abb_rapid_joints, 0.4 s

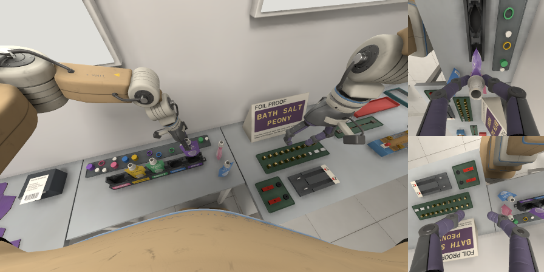R joints 137 42 -125 130 -68 25 83, 307 -286 376, 0 0 -100, 0 100 0, 40, tips 0 -28 146, 0 28 147. L joints 91 14 -108 93 -58 -1 6, 399 69 215, 7 -25 -97, 96 29 0, 16, tips 0 17 146, 0 -15 146. Torso joints 660. Base. Head 0 55. Camera 88 -1 719, 57 0 -82, 0 -100 0
T_ROB_R: MoveAbsJ [137.0,41.5,-124.8,129.9,-67.6,24.9,82.7], vmax, fine, tool0;
T_ROB_R: g_MoveTo 39.6;
T_ROB_R: Set_thumb [0.0,-28.3,146.2];
T_ROB_R: Set_index [0.0,27.9,146.8];
T_ROB_L: MoveAbsJ [91.4,14.3,-107.7,93.3,-57.6,-1.2,5.6], vmax, fine, tool0;
T_ROB_L: g_MoveTo 15.7;
T_ROB_L: Set_thumb [0.0,17.1,145.7];
T_ROB_L: Set_index [0.0,-15.2,146.3];
Set_torso [660.2];
Set_base [0.0,0.0,0.0];
Set_head [0.1,55.0];

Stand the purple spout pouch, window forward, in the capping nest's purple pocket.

T_ROB_R: MoveAbsJ [136.9,41.5,-124.8,129.8,-67.6,24.9,82.7], vmax, fine, tool0;
T_ROB_R: g_MoveTo 40.0;
T_ROB_R: Set_thumb [0.0,-28.5,146.3];
T_ROB_R: Set_index [0.0,27.6,146.8];
T_ROB_L: MoveAbsJ [90.1,14.9,-108.3,92.5,-56.1,-1.3,3.6], vmax, fine, tool0;
T_ROB_L: g_MoveTo 0.7;
T_ROB_L: Set_thumb [0.0,12.4,144.1];
T_ROB_L: Set_index [0.0,-7.6,143.5];
Set_base [0.3,0.0,0.0];
Set_head [0.1,54.9];
